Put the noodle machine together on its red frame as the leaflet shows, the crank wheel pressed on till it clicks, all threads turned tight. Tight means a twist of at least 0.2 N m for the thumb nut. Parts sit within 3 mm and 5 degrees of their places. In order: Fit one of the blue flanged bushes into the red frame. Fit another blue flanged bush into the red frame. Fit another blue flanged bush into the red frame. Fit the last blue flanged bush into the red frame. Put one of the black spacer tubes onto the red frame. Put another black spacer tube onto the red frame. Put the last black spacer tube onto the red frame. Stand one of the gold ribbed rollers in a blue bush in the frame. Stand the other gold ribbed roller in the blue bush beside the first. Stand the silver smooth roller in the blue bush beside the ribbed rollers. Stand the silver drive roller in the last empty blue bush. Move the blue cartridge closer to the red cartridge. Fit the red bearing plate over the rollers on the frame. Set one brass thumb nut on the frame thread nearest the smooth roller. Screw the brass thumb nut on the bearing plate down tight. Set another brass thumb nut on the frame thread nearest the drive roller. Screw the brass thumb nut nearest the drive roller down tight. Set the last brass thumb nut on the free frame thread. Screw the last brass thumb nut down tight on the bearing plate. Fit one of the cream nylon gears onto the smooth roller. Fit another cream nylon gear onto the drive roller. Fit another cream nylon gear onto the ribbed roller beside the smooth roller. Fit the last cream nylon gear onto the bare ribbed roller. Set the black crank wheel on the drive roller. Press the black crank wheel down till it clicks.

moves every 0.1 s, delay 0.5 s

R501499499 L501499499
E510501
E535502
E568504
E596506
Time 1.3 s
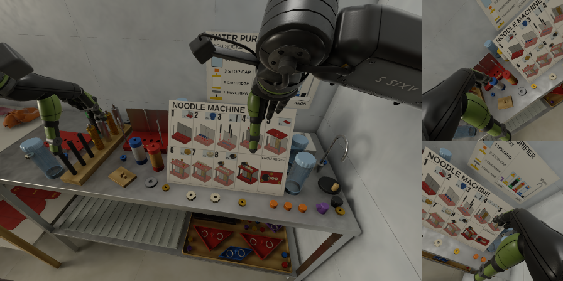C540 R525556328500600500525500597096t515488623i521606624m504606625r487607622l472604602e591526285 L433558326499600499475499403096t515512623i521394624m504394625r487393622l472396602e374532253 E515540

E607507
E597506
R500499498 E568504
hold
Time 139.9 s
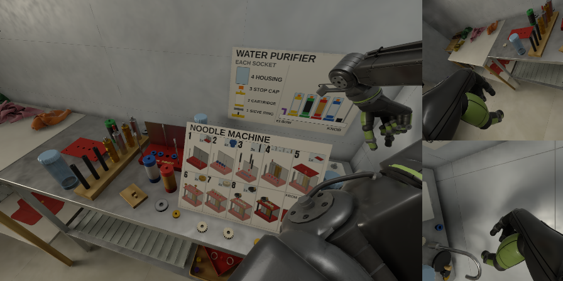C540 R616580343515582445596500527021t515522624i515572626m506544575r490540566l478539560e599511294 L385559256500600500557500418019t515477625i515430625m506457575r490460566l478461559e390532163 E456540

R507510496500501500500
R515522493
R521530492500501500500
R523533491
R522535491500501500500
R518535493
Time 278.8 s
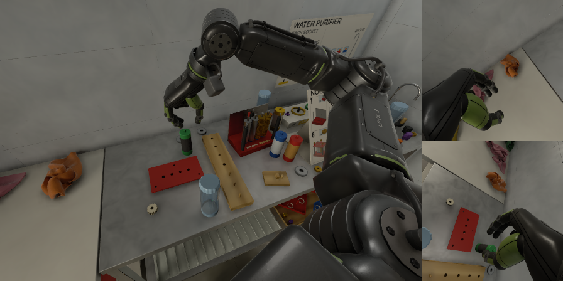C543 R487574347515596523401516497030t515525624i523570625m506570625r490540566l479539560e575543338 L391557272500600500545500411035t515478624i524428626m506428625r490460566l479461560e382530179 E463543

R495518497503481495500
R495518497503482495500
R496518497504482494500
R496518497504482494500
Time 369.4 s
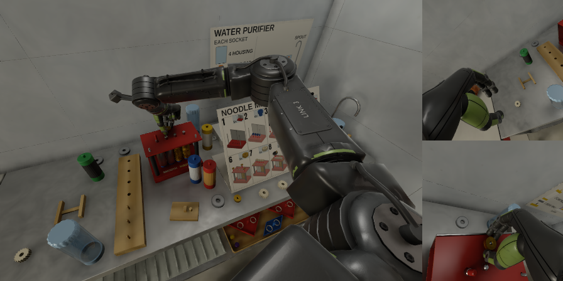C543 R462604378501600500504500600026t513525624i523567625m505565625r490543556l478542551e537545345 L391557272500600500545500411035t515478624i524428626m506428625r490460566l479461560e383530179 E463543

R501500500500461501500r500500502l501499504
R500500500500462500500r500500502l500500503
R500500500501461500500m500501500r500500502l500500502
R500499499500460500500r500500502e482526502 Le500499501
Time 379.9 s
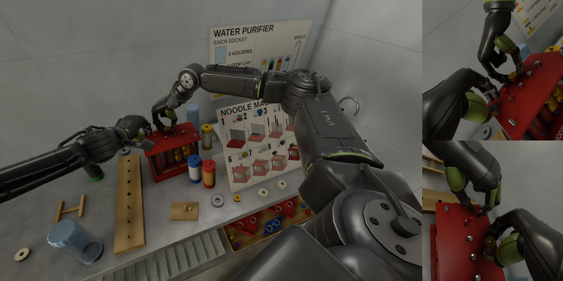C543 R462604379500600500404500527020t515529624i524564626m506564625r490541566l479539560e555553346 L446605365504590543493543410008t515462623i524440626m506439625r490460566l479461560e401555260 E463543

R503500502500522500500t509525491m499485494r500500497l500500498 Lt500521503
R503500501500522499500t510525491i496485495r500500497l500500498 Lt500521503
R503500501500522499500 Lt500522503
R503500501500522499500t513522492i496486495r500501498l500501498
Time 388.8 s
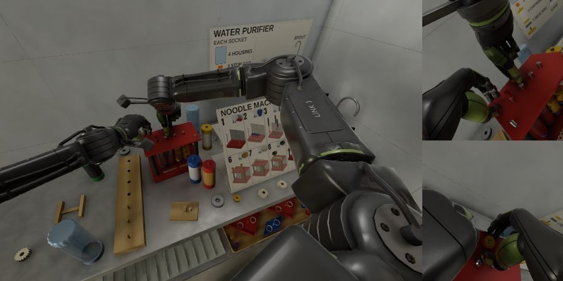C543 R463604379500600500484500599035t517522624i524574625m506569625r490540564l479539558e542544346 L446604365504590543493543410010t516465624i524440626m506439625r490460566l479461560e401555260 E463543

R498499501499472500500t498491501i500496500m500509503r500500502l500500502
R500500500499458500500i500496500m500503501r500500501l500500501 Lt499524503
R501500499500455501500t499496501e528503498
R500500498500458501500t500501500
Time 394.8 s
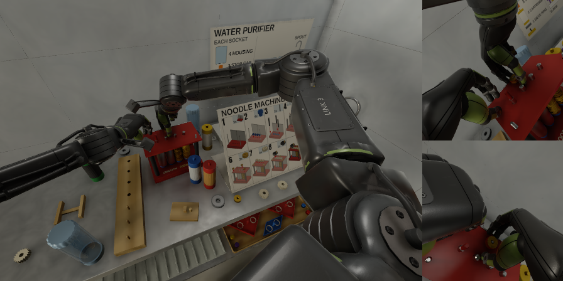C543 R463604377499600500453499588034t515519625i524570626m506567624r490540566l479539560e550542344 L447604364504590543493543410014t514469625i524440626m506439625r490460566l479461560e401555259 E463543

Lt501502500
Lt501502500
R500501499
R499501499t499502499 L500502499
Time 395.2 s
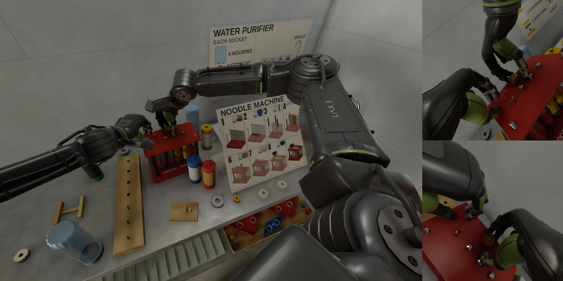C543 R464604378501600500423500564032t515522625i523570626m506566624r490540566l479539560e555544344 L446604364504590543493543410013t515467625i524440626m506439625r490460566l479461560e401555259 E463543

R497503500500499500500i501499499 L500504499
R495504500500498500500 L500506499
R496504499t500502500 L500508500
Ri500501501m500501501 L500510500
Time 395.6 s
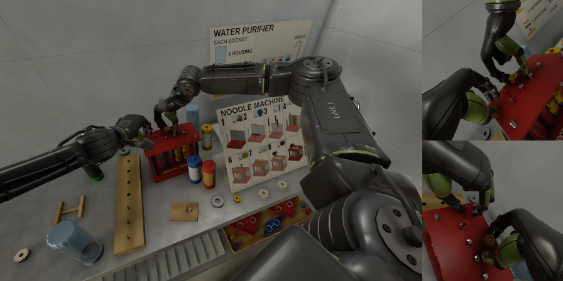C543 R464604378500600500413500550033t515523625i524570626m506570625r490540566l479539560e556545344 L446604364504590543493543410012t515466624i524440626m506439625r490460566l479461560e401555259 E463543

Rt501504500 L500511500t501506502
Rt502503500 L500511501
Rt502503500i499500500 Lt501509503
hold
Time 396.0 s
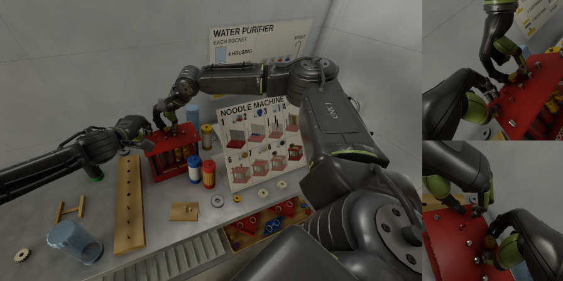C543 R462605379500600500413500548033t514522624i524569625m506569625r490540566l479539560e555545345 L446605364504590543493544410010t515464623i524440626m506439625r490460566l479461560e401556259 E463543

R499504500t502502500 Lt501510503
Ri500501500 Lt501511503
Rt502506500i500495500m500496501 Lt500512503
R499506501500501500500t501505500m500496500 Lt500513503
R498507502500502500500t501505500i500495500m500495500
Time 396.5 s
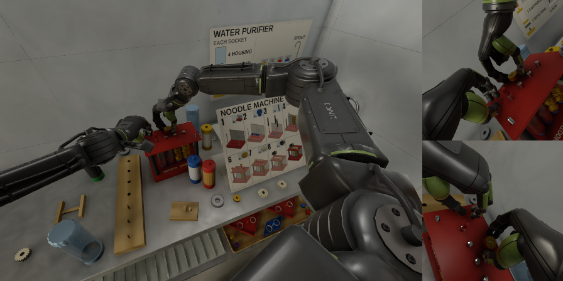C543 R462605379500600500412500548030t514524624i523569625m506569625r490540566l479539560e554545345 L446605365504590544493544410007t515462623i524440626m506439625r490460566l479461560e401557260 E463543

Rt501500500i500495500m500495500 L500511501t500514504
R500507501499503500500t500501500i500496500m500495500 Lt500515504
R500507501499505500500t501508498i500498499m500498499l500500499
R500507501500507500500t502519495i499494498m500495497r500500498l501500498 Lt500516503
R501507501500510500500t504529490i498489496m499491495r500500497l501500497 Lt500517503
R500507501500513500500t504529490i498488496r500500497 Lt500518503
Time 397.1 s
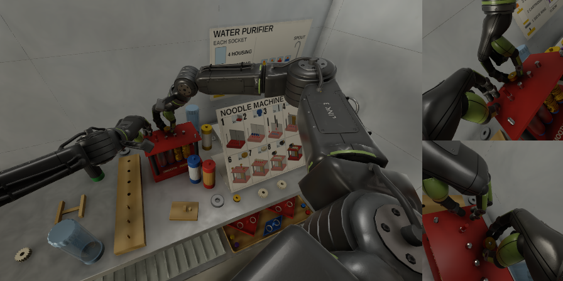C543 R461604380500600501413500550023t515526625i523564625m506565625r490540566l479539560e554546345 L446605365504590544493544410008t515462623i524440626m506439625r490460566l479461560e401557260 E463543

R500506501500516499500i498486495m500490495r500500497l501500497 Lt500518503
R500506501500515499500t506527490r500500497e494495500 L500512501t500519503
R500506502500510500500r500500497l500500498 Lt500519503
Rt509527491i497488496m499489496r500500497l500500498 Lt500520503
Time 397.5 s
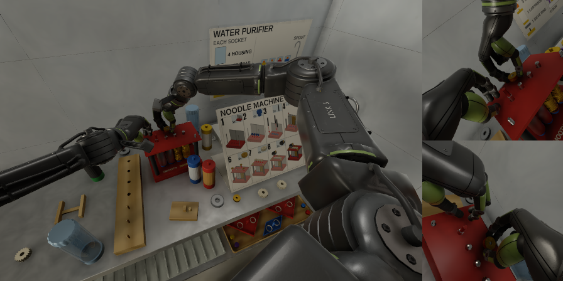C543 R462605380500600500417500556018t514529624i524562625m506561624r490540565l479539558e554545345 L446605365504590544493544411008t515463624i524440626m506439625r490460566l479461560e400557260 E463543

hold
Rt511527490r500501498l500501498 Lt499521503
R500506501500503499500
R500507501500510499500
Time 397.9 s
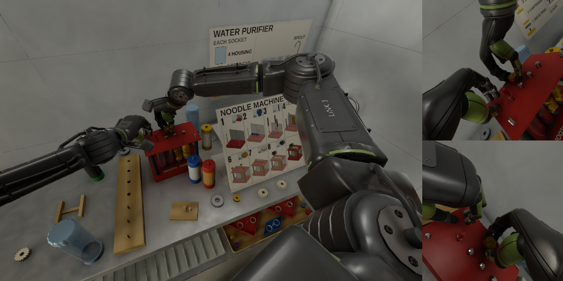C543 R462604379500600500430500572016t510530623i524560625m507561624r490540561l480539555e552543345 L446605365504590544493544411009t515463623i524440626m506439625r490460566l479461560e401557260 E463543

R501507501500518500500t512527490r499501499l500501499 Lt499521504
R501507501500521500500
R501506501500520499500t515526491m499488495r500501499l500501499 Lt499522504
R501506501500513499500
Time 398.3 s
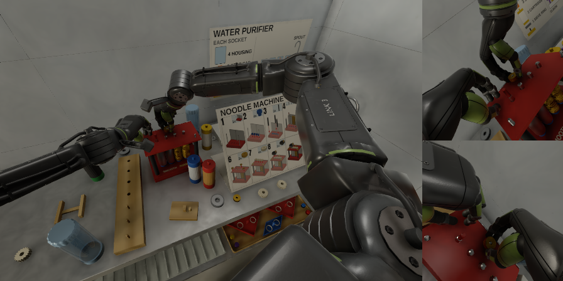C543 R462604379500600500431500573016t510530624i523561625m506561624r491540558l479540553e552543345 L446605365504590544493544411009t515464623i524440626m506439625r490460566l479461560e401557260 E463543

Rt518525491i498490496r500501499l500501499
Rt519525491m500489495r499501499 Lt499523503
Rt519524491m500491495
R500506500499504500500t519524492m500491496 Lt499523502
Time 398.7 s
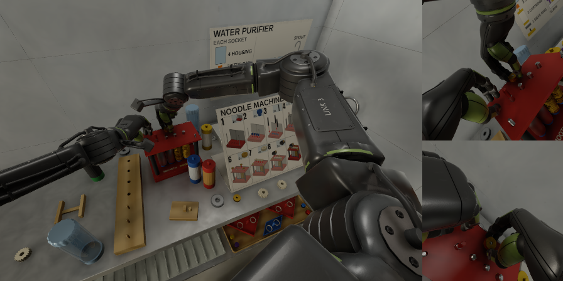C543 R462604379500600500450499586015t507531623i523560625m506562625r490541557l478541552e549542345 L446605365505590544493544411009t515464624i524440626m506439625r490460566l479461560e401557260 E463543

R500506500499513500500r500501500
R499507500499521499500t519525491i497488496m500491496e482496500
R499507500500525499500 Lt500523503
R499507499500525499500
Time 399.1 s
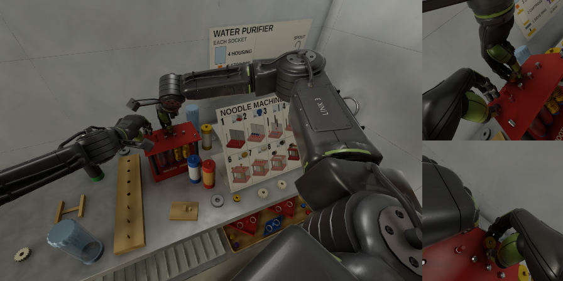C543 R462604379500600501456499590015t508531623i524560625m506560624r490542556l478542551e547542346 L446604365504590544493544411010t515464624i524440626m506439625r490460566l479461560e401557260 E463543

R500506500500516499500
R500507500499507499500t520524492
hold
Lt499523503
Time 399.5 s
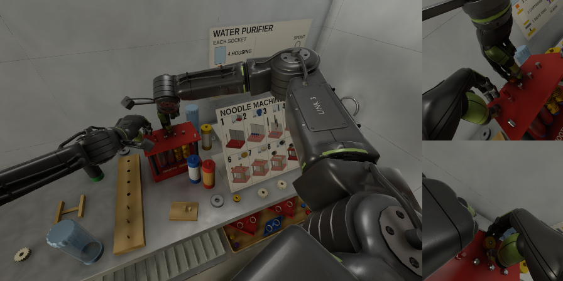C543 R462605379500600500474500597014t507531623i524560625m506560624r490543556l478542551e544541345 L446605365504590544493544411010t515465623i524440626m506439625r490460566l479461560e400557260 E463543

Rt513517495i498491497m500493497
Rt504505499i499497499m500498499
Rt500499500i500501500m500501500 Lt499524503
Rt500497500i500504500m500503500
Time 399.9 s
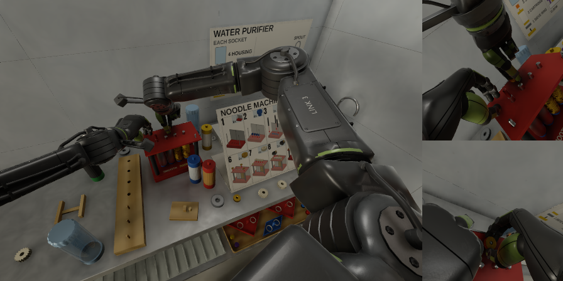C543 R462604379500600500491500600015t509531623i524560625m506561624r490543556l478542551e539540345 L446605365504590544493544411010t515465623i524440626m506439625r490460566l479461560e401557260 E463543

Rt501495500i500506500m500505500
Rt505494501i500508501m500507501r500500503l500499501
Rt507494502i499509501m500507501r500498506l501498505
Rt509494502i499509501m500507501r500499504l500498504
Rt510493503i499510502r500498505l501499506
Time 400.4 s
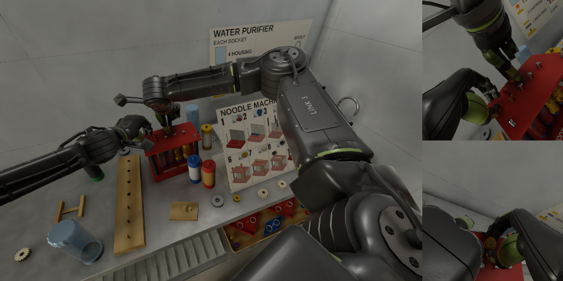C543 R462604379500600500492500600018t508529623i524561625m506562625r490543556l478542551e539541345 L446605365505590544493544411010t515465623i524440626m506439625r490460566l479461560e401557260 E463543

Rt511492502i500509502m501505501r500499504 Lt499523503
Rt512492502i500508502m501503501r500498503l501499504
Rt512492502i501508502r500500502l500500502
Rt504497501i501506501r500500502l500500501 Lt500522504
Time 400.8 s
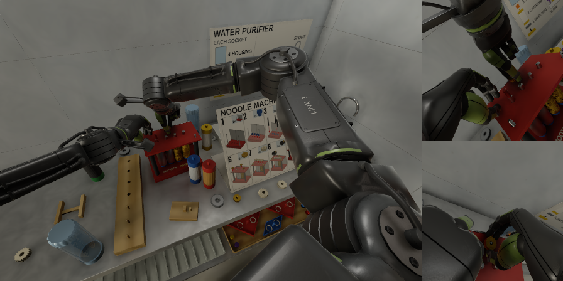C543 R462605379500600500492500600023t509528623i523564624m506568624r490542560l478540554e538541345 L446605365504590544493544411010t515465623i524440626m506439625r490460566l479461560e401557260 E463543

Rt504500501i501504501r500500501
Rt502499500m499500500
R499507500t501497500m500499500 L500512500t500522503
R499506500t500496500m500499500 L500510500
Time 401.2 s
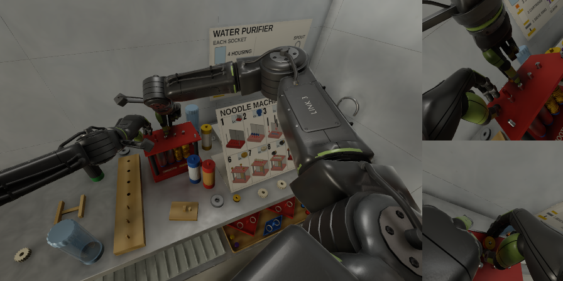C543 R462604379500600500492500600030t515525624i523568625m507572625r490540565l479539559e538540345 L446605365504590544493544411010t515465623i524440626m506439625r490460566l479461560e400557260 E463543

R499505500 L500508500
R499500499t500496501i501505501 L500502499t500522502
R499494498i501506501 L500496498
R499485498i501507501 L500488498
R499478498i500502500 L500484497t499513501e501485501
R500484497t500501500i500499500 L500487496t499500500
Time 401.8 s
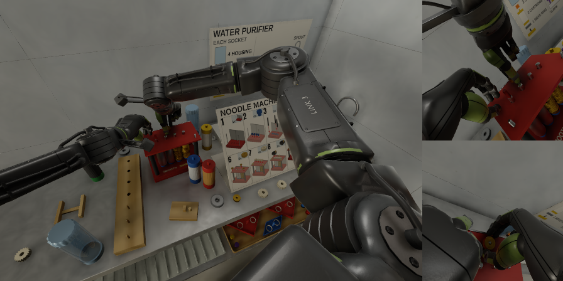C543 R462604379500600500492500600030t515525624i523567625m506572625r490540566l478539559e539540345 L446604365504590544493544411010t515465624i524440626m506439625r490460566l479461560e401556260 E463543

R501493497 Lt500485499
Lt501483498
Lt501487498
hold
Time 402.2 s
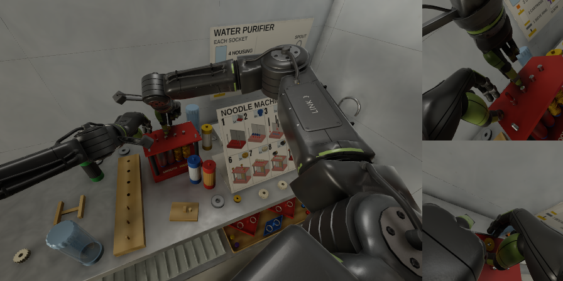C544 R462602378500600499492501600036t515521625i524573626m507571625r490540566l478539559e540539343 L447602364504590543493543410026t515481626i524440626m506439625r490460566l479461560e401554258 E463543

L500499499
R499498497
hold
hold
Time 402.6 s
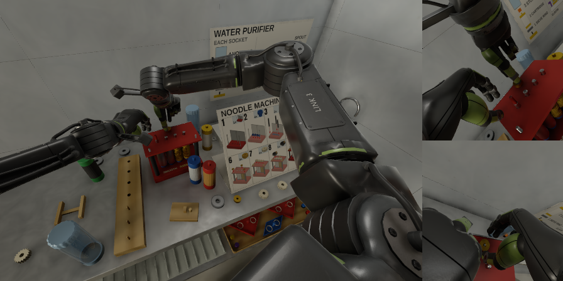C543 R463599378500600500493500600035t515522625i524572626m507571625r490540566l478539559e540538344 L446599364504590543493543410018t515473626i524440626m506439625r490460566l479461560e401551258 E463543

hold
L499481496498497500500t500507500i500492500m500493500
L497463492496494500500t500511500i500488500m500488500
L492455482495492500500
